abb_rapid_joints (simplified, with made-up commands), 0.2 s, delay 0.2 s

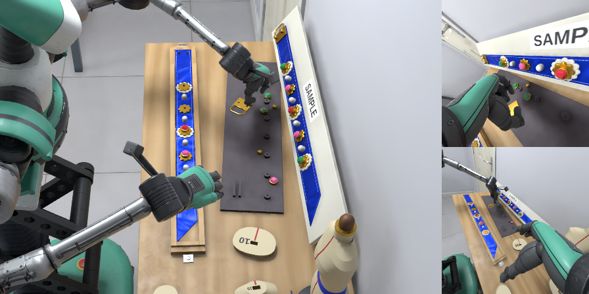R joints 74 97 -53 123 128 -61 -6, 391 -242 277, -21 37 -91, 80 60 6, 96, tips 15 -12 123, 21 106 124, 4 106 125, -13 107 122, -28 104 102. L joints 92 46 -97 91 48 -85 105, 598 274 66, -1 -1 -100, -60 -80 1, 18, tips 16 -23 107, 17 -70 107, 7 -43 74, -10 -40 66, -21 -39 60. Torso joints 206. Base. Camera 394 -1116 1305, 6 70 -71, 100 -6 2
T_ROB_R: MoveAbsJ [74.3,96.7,-53.2,123.5,127.9,-60.9,-6.4], v10, fine, tool0;
T_ROB_R: g_MoveTo 96.0;
T_ROB_R: Set_thumb [15.0,-12.1,123.1];
T_ROB_R: Set_index [21.1,105.7,124.2];
T_ROB_R: Set_middle [4.0,106.3,125.3];
T_ROB_R: Set_ring [-12.5,106.7,121.6];
T_ROB_R: Set_little [-28.1,104.4,102.2];
T_ROB_L: MoveAbsJ [92.2,45.6,-97.5,90.5,48.4,-85.2,105.0], v10, fine, tool0;
T_ROB_L: g_MoveTo 18.3;
T_ROB_L: Set_thumb [16.5,-23.5,106.6];
T_ROB_L: Set_index [16.9,-70.2,107.5];
T_ROB_L: Set_middle [6.5,-43.3,74.0];
T_ROB_L: Set_ring [-9.8,-40.0,65.9];
T_ROB_L: Set_little [-21.4,-38.7,59.7];
Set_torso [206.5];
Set_base [0.0,0.0,0.0];

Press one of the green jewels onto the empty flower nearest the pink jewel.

T_ROB_R: MoveAbsJ [74.3,96.7,-53.2,123.4,127.9,-60.9,-6.4], v10, fine, tool0;
T_ROB_R: Set_thumb [14.9,-12.0,123.1];
T_ROB_L: MoveAbsJ [90.1,43.0,-97.5,83.7,46.8,-80.8,102.8], v150, fine, tool0;
T_ROB_L: g_MoveTo 18.4;
T_ROB_L: Set_thumb [16.4,-23.6,106.6];
T_ROB_L: Set_index [16.7,-70.2,107.4];
T_ROB_L: Set_middle [6.5,-43.7,73.3];
T_ROB_L: Set_ring [-9.8,-40.0,65.4];
T_ROB_L: Set_little [-21.2,-38.7,59.7];
Set_base [0.2,0.0,0.0];
